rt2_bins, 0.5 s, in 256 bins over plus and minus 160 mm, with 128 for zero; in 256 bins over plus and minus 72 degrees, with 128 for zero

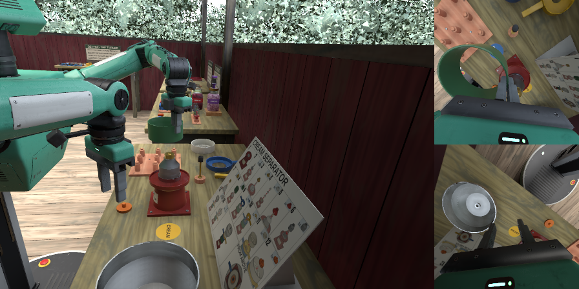R 388 -276 220, 0 -1 -100, -70 71 0, 48. L 522 85 246, 0 1 -100, 66 -75 -1, 3. Base. Camera 532 -791 537, 15 92 -37, 99 -13 6

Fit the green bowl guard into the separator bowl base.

0 128 128 128 128 128 128 143 140 44 136 128 128 128 244 128 128 128
